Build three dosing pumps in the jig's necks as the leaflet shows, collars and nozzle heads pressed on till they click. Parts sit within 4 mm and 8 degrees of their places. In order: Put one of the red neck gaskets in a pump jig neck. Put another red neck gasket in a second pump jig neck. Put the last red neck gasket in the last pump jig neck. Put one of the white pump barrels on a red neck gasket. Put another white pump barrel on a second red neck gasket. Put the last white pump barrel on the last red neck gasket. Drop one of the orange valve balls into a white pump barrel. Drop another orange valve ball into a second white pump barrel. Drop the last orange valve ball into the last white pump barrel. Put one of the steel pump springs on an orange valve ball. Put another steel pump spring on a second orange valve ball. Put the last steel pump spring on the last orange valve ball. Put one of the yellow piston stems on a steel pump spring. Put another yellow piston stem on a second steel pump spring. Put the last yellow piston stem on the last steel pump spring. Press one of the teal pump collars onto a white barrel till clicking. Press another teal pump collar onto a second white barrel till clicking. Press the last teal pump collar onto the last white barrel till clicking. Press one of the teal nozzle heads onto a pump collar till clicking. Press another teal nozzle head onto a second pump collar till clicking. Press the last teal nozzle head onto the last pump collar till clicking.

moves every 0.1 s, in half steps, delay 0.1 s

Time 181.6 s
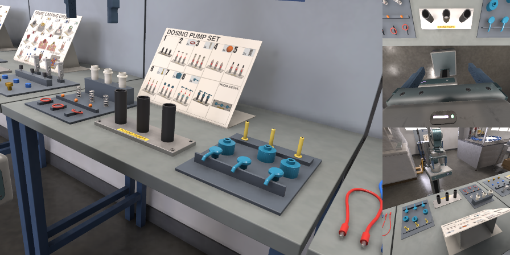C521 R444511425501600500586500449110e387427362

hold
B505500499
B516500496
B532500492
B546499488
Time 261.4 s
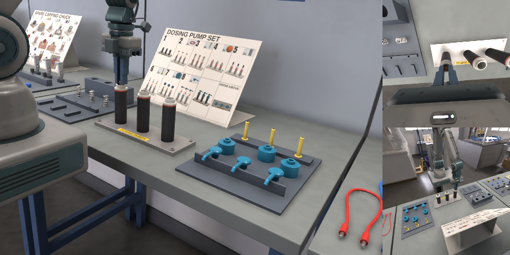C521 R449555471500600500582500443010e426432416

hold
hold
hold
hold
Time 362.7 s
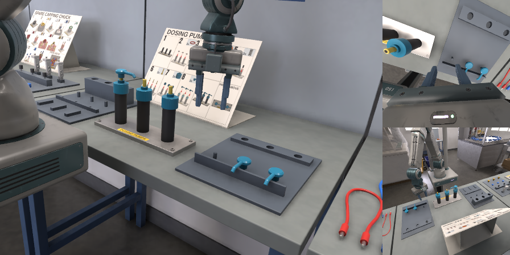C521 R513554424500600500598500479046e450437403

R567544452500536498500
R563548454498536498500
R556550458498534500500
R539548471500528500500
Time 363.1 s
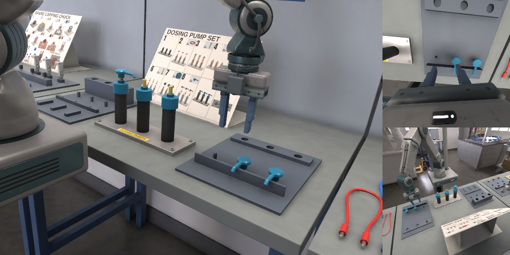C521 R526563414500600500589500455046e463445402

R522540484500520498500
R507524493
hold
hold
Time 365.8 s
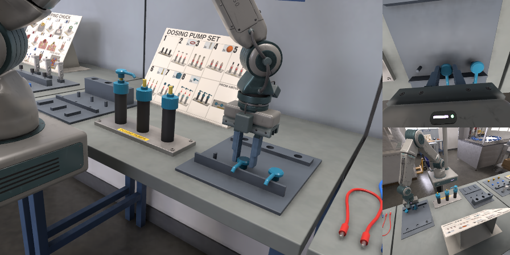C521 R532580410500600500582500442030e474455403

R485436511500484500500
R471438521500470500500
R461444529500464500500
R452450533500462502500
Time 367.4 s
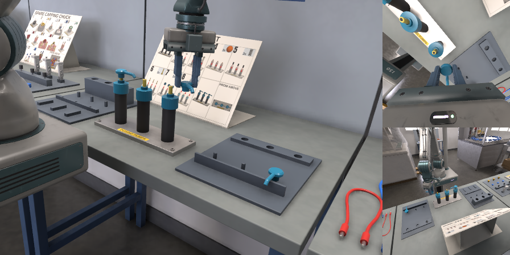C521 R494545438500600500594500534030e437432402

R440474545500462500500
R440478545500462502500
R440482545502462502500
R440484545502462500500
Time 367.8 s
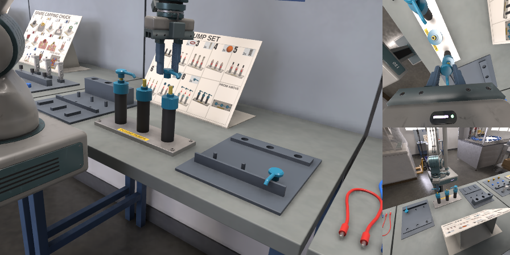C521 R481539449500600500580500561030e427429402

R440490545500462500500
R440500545500464500500
R456518534500470500500
R474528519500480500500
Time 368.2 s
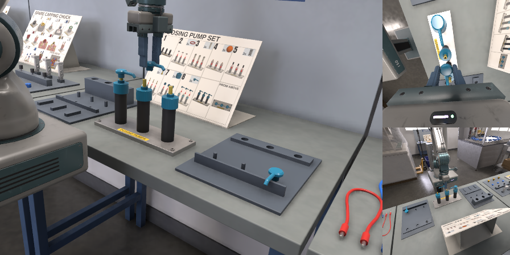C521 R470539457500600500564500577030e423428403

R490520508502490500500
R498508502
R500500498500500500500
hold
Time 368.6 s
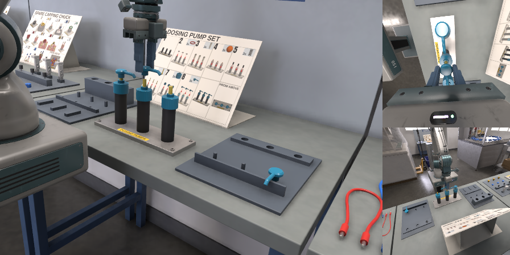C521 R468542458500600501559499581030e425429404

hold
hold
hold
R500512502500498500500
R500524502
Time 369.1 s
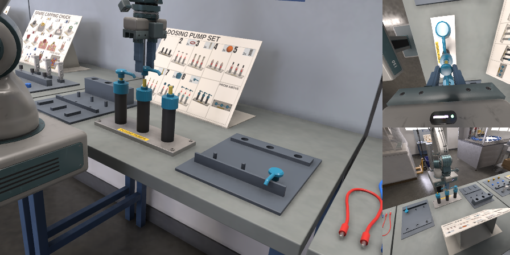C521 R468542458500600500559500581030e425429404

R500522500
R500512500502500500500
R500504500
hold
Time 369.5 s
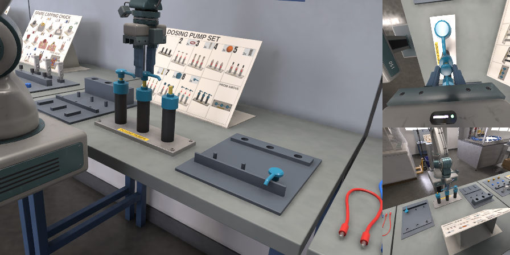C521 R468546458500600501558499582030e427429405

hold
R500510500
R500518500
R500524500
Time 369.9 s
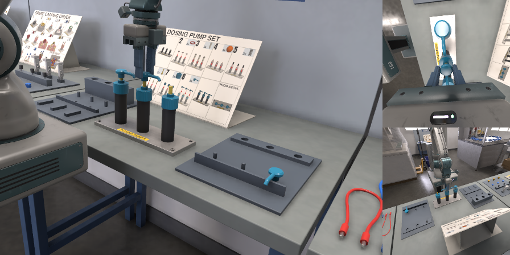C521 R468546458500600501558499582030e427430405

R500524500
R498524500
R498512500
R498496500
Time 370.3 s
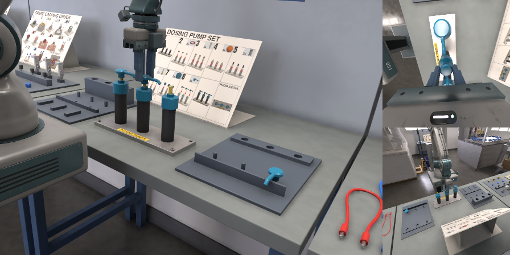C521 R468548458501600501558499582030e429430406

R500478500
R500462500
R500458500
R500474500
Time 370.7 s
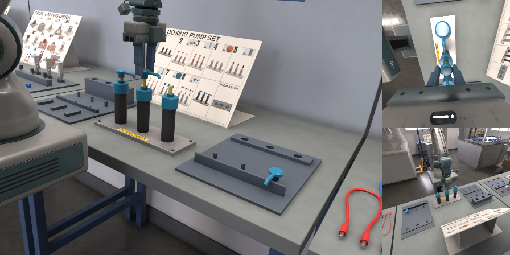C521 R468543458500600501558499582030e426429405

hold
hold
hold
hold
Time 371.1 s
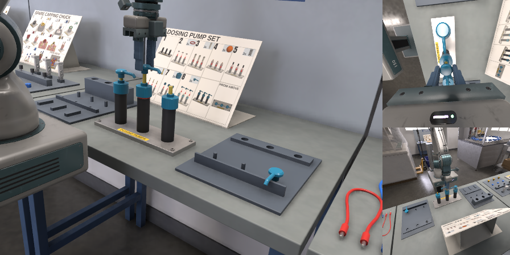C521 R468541458500600501558499582030e424429404

hold
hold
R500516500
R500530500500498500500
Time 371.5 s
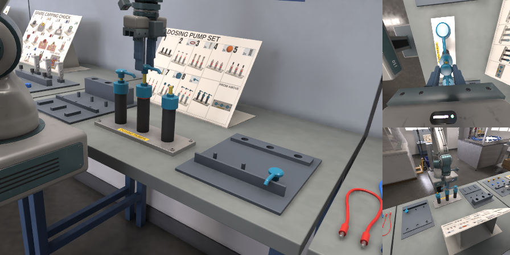C521 R468541458500600501558499582030e424429404

R500538500
R500532500
R500520500
hold
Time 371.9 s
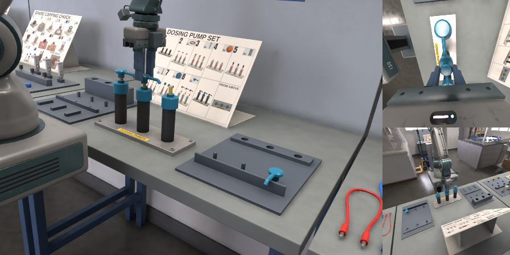C521 R468548458500600501557499582030e428430406

hold
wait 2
R498504500500500500516
hold
hold
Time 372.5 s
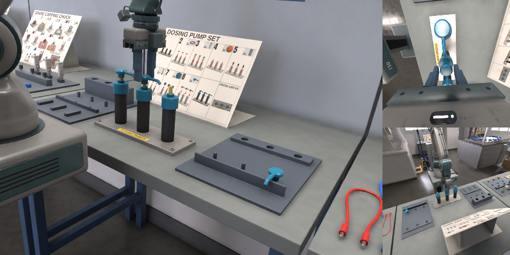C521 R468548458500600501557499582046e428430406

hold
hold
hold
R500474500
R502450500
